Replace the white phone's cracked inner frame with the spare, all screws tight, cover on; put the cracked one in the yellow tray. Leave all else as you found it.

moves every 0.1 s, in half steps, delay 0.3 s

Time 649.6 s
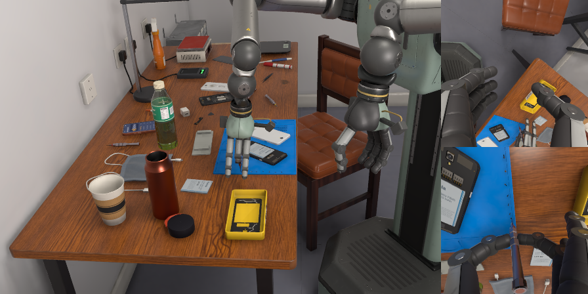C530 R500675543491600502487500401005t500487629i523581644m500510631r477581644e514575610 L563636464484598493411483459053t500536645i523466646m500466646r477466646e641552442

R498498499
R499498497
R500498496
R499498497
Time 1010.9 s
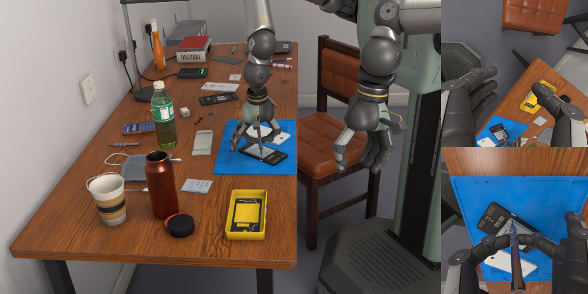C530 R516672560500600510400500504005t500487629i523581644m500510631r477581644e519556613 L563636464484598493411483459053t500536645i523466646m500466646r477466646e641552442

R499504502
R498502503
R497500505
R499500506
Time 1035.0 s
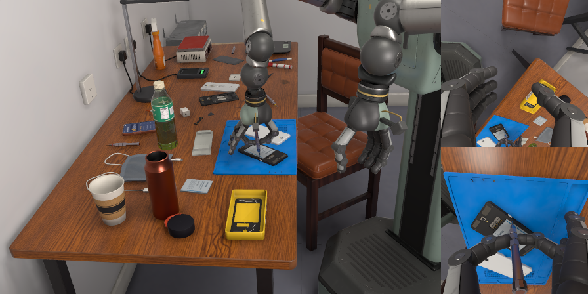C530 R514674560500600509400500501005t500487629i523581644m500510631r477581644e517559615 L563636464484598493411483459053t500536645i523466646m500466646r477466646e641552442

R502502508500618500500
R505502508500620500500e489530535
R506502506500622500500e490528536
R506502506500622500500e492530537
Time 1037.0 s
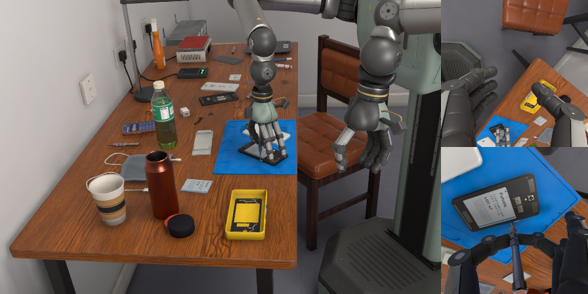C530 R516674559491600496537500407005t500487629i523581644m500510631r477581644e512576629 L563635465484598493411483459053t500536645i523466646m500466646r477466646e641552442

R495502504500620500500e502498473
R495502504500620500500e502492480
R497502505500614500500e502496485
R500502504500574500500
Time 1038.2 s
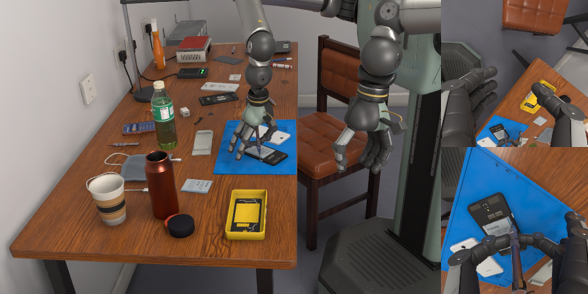C530 R515673560495600508413500450005t500487629i523581644m500510631r477581644e513570621 L563636464484598493411483459053t500536645i523466646m500466646r477466646e641552442

R504498500500382500500e505480508
R503498502500382500500
R505498503500380500500e504480521
R505498503498382499500
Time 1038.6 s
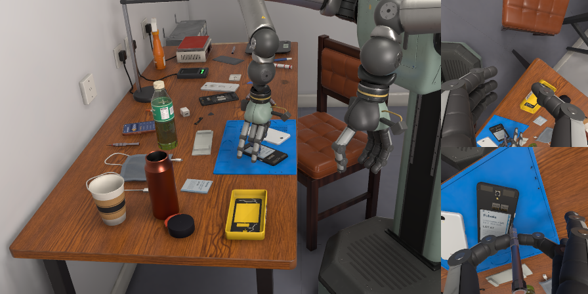C530 R515672559491600502473500404005t500487629i523581644m500510631r477581644e514566622 L563635464484598493411483459053t500536645i523466646m500466646r477466646e641552442

R505498503498380499500e505486519
R504498505500384500500
R504498505499384502500
R504498505497382501500e506486510
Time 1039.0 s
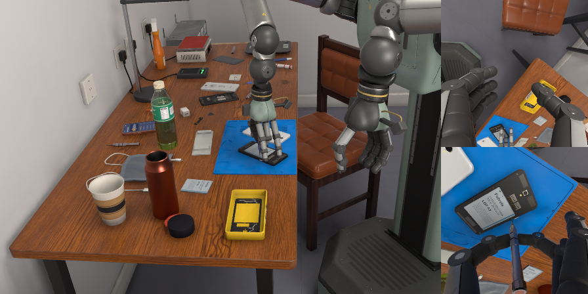C530 R516672559494600494567500426005t500487629i523581644m500510631r477581644e515562627 L563636465484598493411483459053t500536645i523466646m500466646r477466646e641552442

R503500507500380500500
R500498507500382500500
R500498504500382500500e507482488
R499498506500384500500
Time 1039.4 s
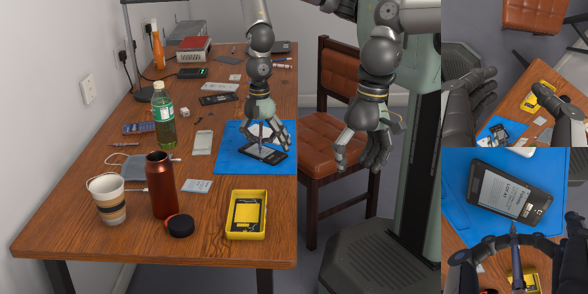C530 R517672560499600491600500494005t500487629i523581644m500510631r477581644e516559629 L563635465484598493411483459053t500536645i523466646m500466646r477466646e641552442

R500498504499386502500e503494483
R498500503497386501500e495512492
R498500503500386500500e489526491
R497500505500384500500e489528487
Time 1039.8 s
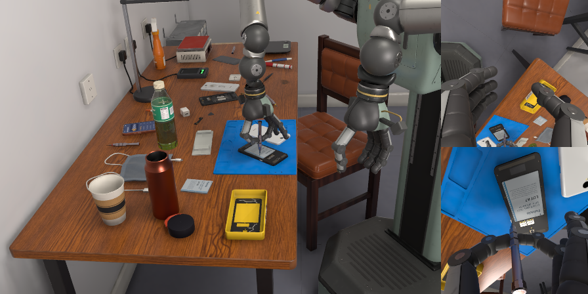C530 R517672561506600494569500573005t500487629i523581644m500510631r477581644e518556627 L563636464484598493411483458053t500536645i523466646m500466646r477466646e641552442

R496498502500384500500e490528485
R497498501500382500500e495514476
R498498499500380500500e499504474
R497498498499382502500
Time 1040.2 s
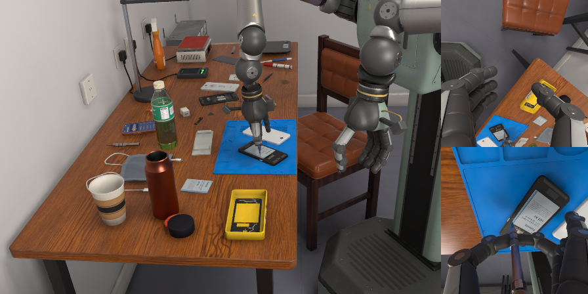C530 R516672561509600502478500598005t500487629i523581644m500510631r477581644e516561625 L563636465484598493411483459053t500536645i523466646m500466646r477466646e641552442

R498500499499382502500
R498498499500380500500
R501498498500384500500
R500498500500422500500
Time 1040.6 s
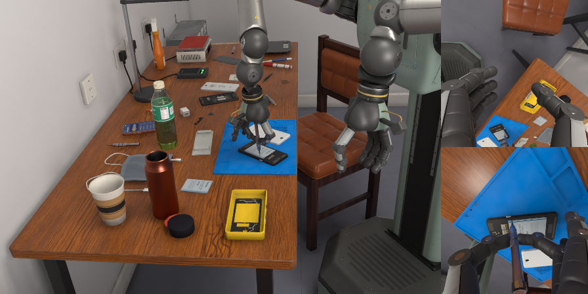C530 R515672561504600507416500554005t500487629i523581644m500510631r477581644e517559618 L563636465484598493411483459053t500536645i523466646m500466646r477466646e641552442

R500498500500470500500
hold
R501498503
hold
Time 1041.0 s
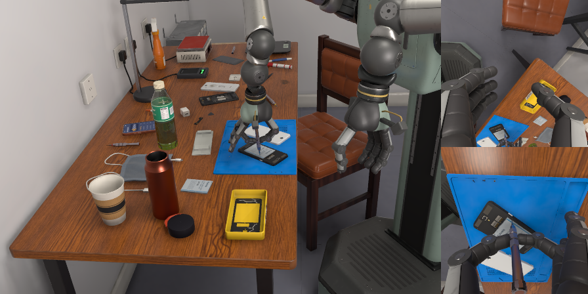C530 R515672560500600509400500499005t500487629i523581644m500510631r477581644e519556614 L563636464484598493411483459053t500536645i523466646m500466646r477466646e641552442

R501506503
R501514503
R501512503
R502504501500502500500
R502502504500538500500
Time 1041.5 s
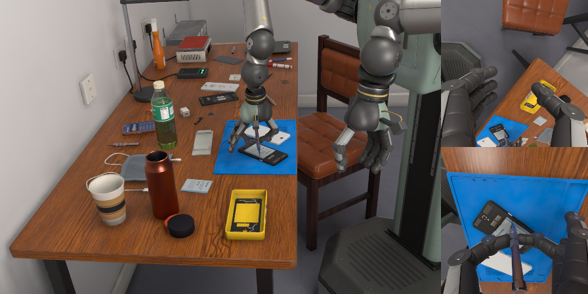C530 R514674560500600509400500500005t500487629i523581644m500510631r477581644e518557614 L563636464484598493411483459053t500536645i523466646m500466646r477466646e641552442

R503502507500586500500
R502502508500612500500
R503502507500620500500
R505502508500620500500
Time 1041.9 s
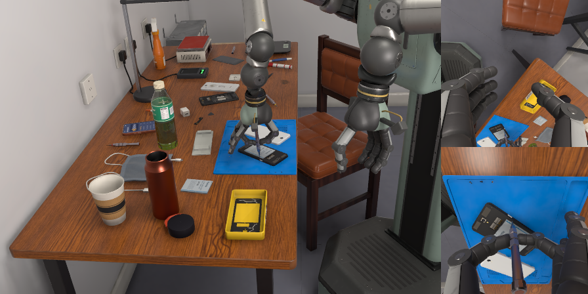C530 R515674561502600509404500529005t500487629i523581644m500510631r477581644e517559616 L563636464484598493411483459053t500536645i523466646m500466646r477466646e641552442

R506502506500620500500
R507502504500620500500e490528541
R507502504500622500500e492528537
R508502502500620500500e493530535
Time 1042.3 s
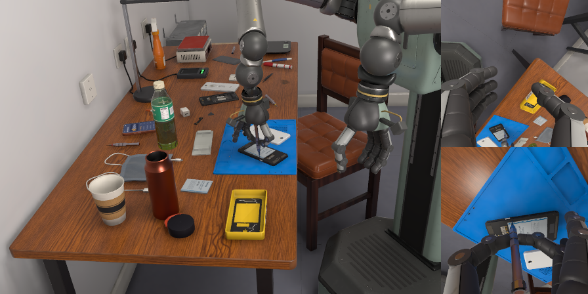C530 R515674561508600504452500588005t500487629i523581644m500510631r477581644e514567624 L563636465484598493411483459053t500536645i523466646m500466646r477466646e641552442

R506502501500620500500e494530534
R506502501500618500500
R507502500500620500500m500467468
R505502499500620500500e497520512
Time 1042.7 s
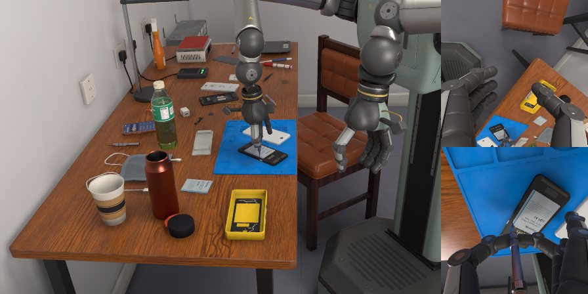C530 R516674561508600496539500592005t500487629i523581644m500510631r477581644e513572632 L563636465484598493411483459053t500536645i523466646m500466646r477466646e641552442

R504502498498620499500
R504502498498620499500
R504502498500620500500e497514489
R502502497501618498500
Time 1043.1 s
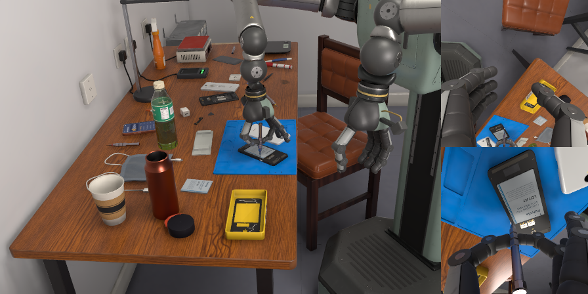C530 R517674561502600491596501528005t500487629i523581644m500510631r477581644e512577636 L563636465484598493411483459053t500536645i523466646m500466646r477466646e641552442

R500502496501620498500
R499502497500622500500e499498467
R499502497500622500500e502472462
R498502499500620500500e504468458
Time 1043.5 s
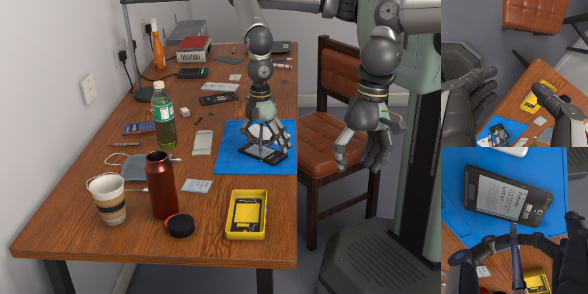C530 R517674560495600492582500443005t500487629i523581644m500510631r477581644e512580634 L563636465484598493411483459053t500536645i523466646m500466646r477466646e641552442

R497502501500620500500e506470459
R496502502500620500500e507472460
R496502502500620500500e506482466
R498502503500620500500
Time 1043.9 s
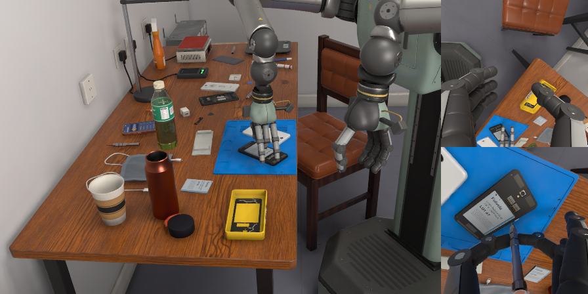C530 R516674559490600500495499400005t500487629i523581644m500510631r477581644e512573625 L563636464484598493411483459053t500536645i523466646m500466646r477466646e641552442

R497502505500616500500e497516489
R497502505500580500500
hold
R502502501500506500500
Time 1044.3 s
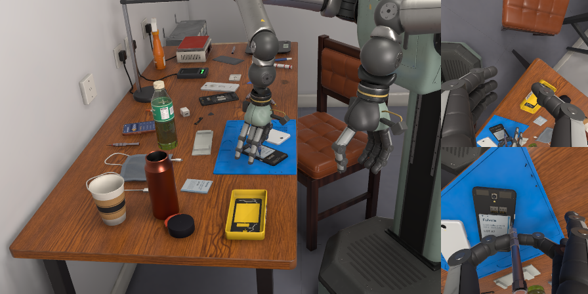C530 R515674559493600506427499432005t500487629i523581644m500510631r477581644e513572621 L563636464484598493411483459053t500536645i523466646m500466646r477466646e641552442

hold
hold
R501496503
R501488503498496499500e504480500
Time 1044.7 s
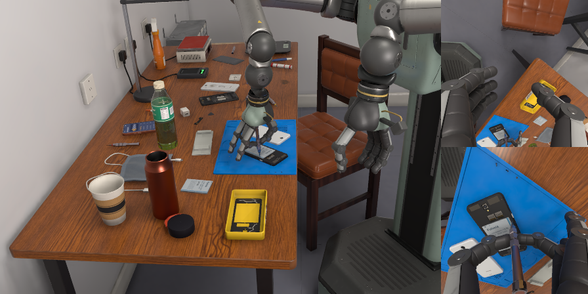C530 R515674560495600508412500452005t500487629i523581644m500510631r477581644e513573620 L563636464484598493411483459053t500536645i523466646m500466646r477466646e641552442

R502486501498460499500e510462494
R503490499500414500500e509464496
R505496499500388500500e504484505
R504500500500382500500
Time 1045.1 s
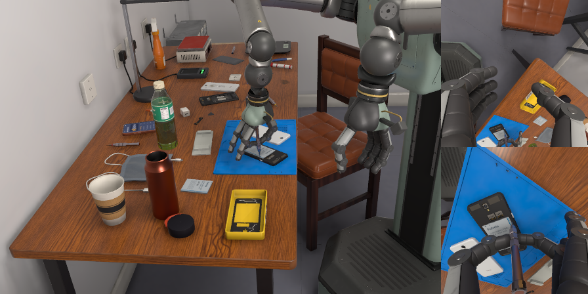C530 R514673560495600507414500448005t500487629i523581644m500510631r477581644e514568620 L563636464484598493411483459053t500536645i523466646m500466646r477466646e641552442

R505500503500380500500
R505498503498384499500e503486518
R505498503498382499500
R505498503499380502500
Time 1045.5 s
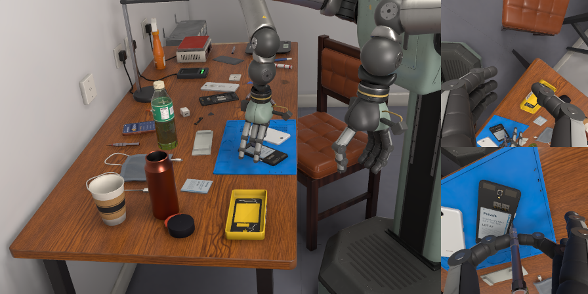C530 R515672559491600502480500402005t500487629i523581644m500510631r477581644e514565623 L563636464484598493411483458053t500536645i523466646m500466646r477466646e641552442

R504498505499382502500e505488515
R504498505500384500500
R504500505500380500500e506484510
R501500505500382500500
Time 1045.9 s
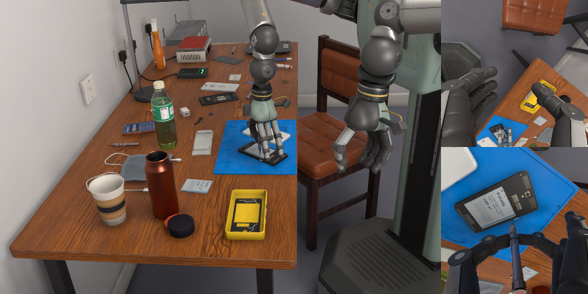C530 R516672559492600494563500423005t500487629i523581644m500510631r477581644e515562627 L563636465484598493411483459053t500536645i523466646m500466646r477466646e641552442

R501498505500382500500
R501498505498382499500e508482491
R499498506500382500500
R497498505499384502500e503492483
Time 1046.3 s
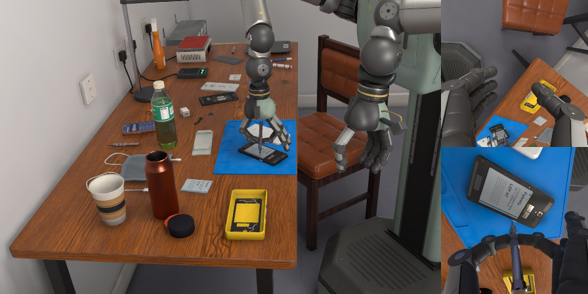C530 R517672560500600491600500500005t500487629i523581644m500510631r477581644e517559629 L563636465484598493411483458053t500536645i523466646m500466646r477466646e641552442

R500498504500388500500e493514491
R498498503500388500500e490526489
R497500505500386500500e491526488
R496500502500382500500e490524485
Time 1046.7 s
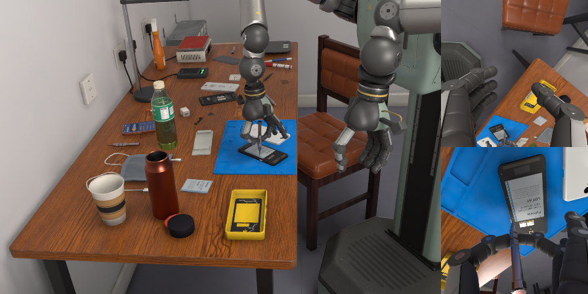C530 R516672561507600494563500577005t500487629i523581644m500510631r477581644e517557626 L563635464484598493411483459053t500536645i523466646m500466646r477466646e641552442

R497498501500382500500e493520480
R498498499500382500500
R498498499500380500500e504494470
R498498499499380502500e501500475
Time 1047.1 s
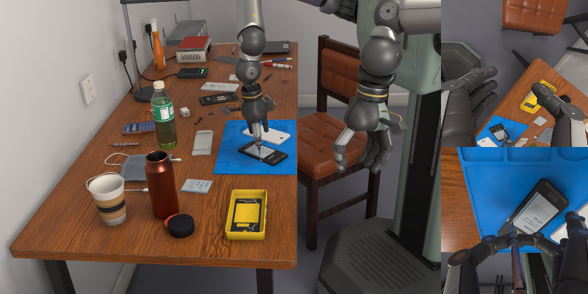C530 R515672561509600503472500596005t500487629i523581644m500510631r477581644e515562624 L563635465484598493411483459053t500536645i523466646m500466646r477466646e641552442

R498500499500382500500
R499498497500382500500
R501498498500414500500
R502498501500460500500
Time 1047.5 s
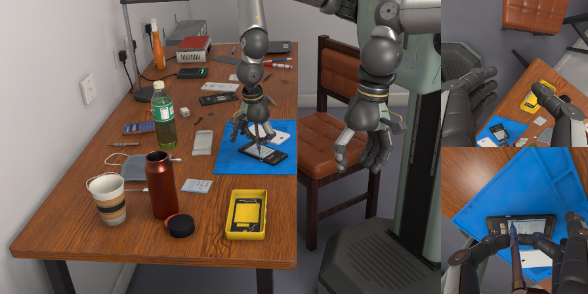C530 R515672561504600508412500548005t500487629i523581644m500510631r477581644e516560618 L563635464484598493411483459053t500536645i523466646m500466646r477466646e641552442

hold
hold
R501500503
R501508503
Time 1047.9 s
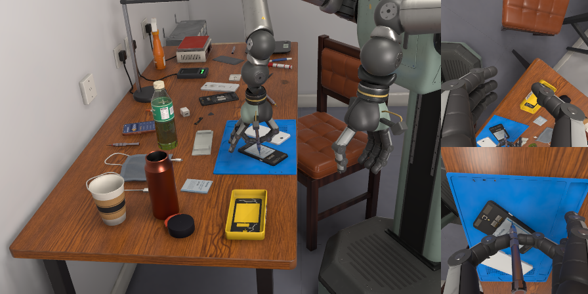C530 R515672560499600509400499499005t500487629i523581644m500510631r477581644e518558615 L563636464484598493411483459053t500536645i523466646m500466646r477466646e641552442

R501514503
R502510501
R502502501498508499500
R501502505498550499500
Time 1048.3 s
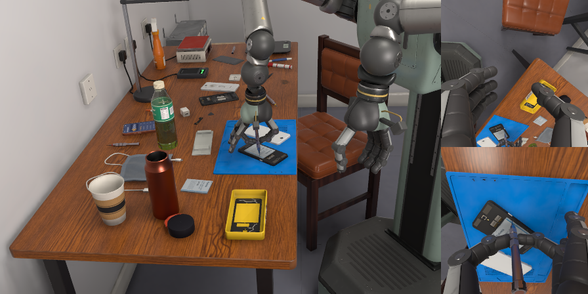C530 R514674560499600509400500499005t500487629i523581644m500510631r477581644e517559615 L563636464484598493411483458053t500536645i523466646m500466646r477466646e641552442

R502502508500594500500
R503502507500614500500
R503502507500620500500e488532528
R505502508500622500500
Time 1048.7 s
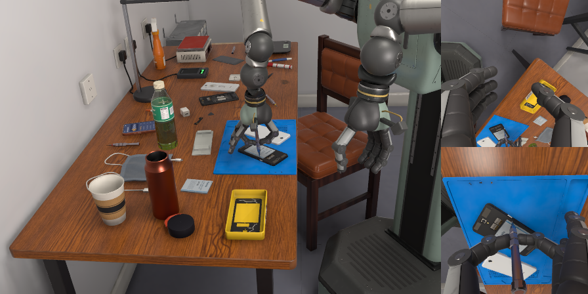C530 R514674560502600508403500524005t500487629i523581644m500510631r477581644e516562618 L563636464484598493411483459053t500536645i523466646m500466646r477466646e641552442

R506502506500622500500
R506502506500620500500
R507502504500620500500e493528535
R507502504501620498500e495526532
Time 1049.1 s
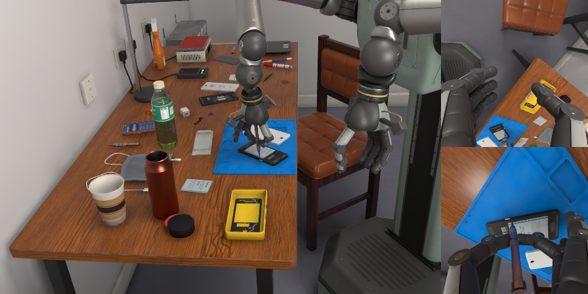C530 R515674561508600503467500594005t500487629i523581644m500510631r477581644e513568625 L563636465484598493411483459053t500536645i523466646m500466646r477466646e641552442

R506502501501620498500e495526532
R506502501500620500500
R507502500500622500500
R505502499500622500500e497522512
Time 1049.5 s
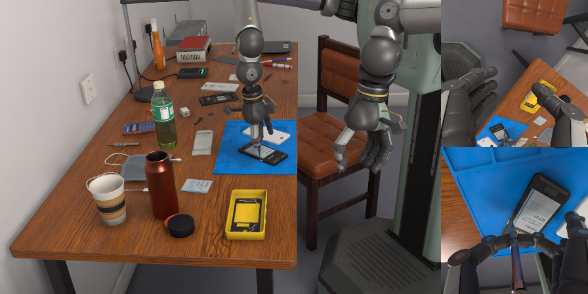C530 R516674561508600496543500590005t500487629i523581644m500510631r477581644e512574633 L563636465484598493411483459053t500536645i523466646m500466646r477466646e641552442

R504502498500620500500
R504502498500618500500
R502502497500622500500e496516491
R502502497500622500500
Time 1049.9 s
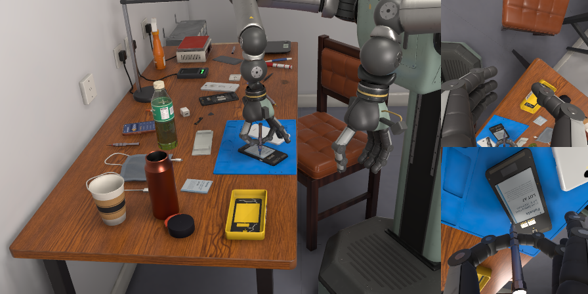C530 R517674561502600491597501523005t500487629i523581644m500510631r477581644e512578636 L563635465484598493411483459053t500536645i523466646m500466646r477466646e641552442

R501502498500620500500e497508473
R499502497500620500500e500486465
R498502499500620500500e503466460
R498502499500620500500e506458459
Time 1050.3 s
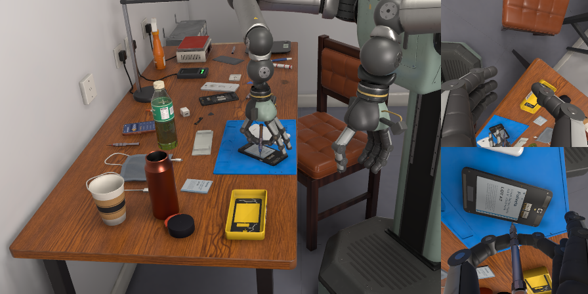C530 R517674560494600492579500439005t500487629i523581644m500510631r477581644e511581633 L563636465484598493411483459053t500536645i523466646m500466646r477466646e641552442

R497502501500620500500e507468457
R496502502500622500500e506476462
R495502504498620499500
R495502504498620499500e502496480
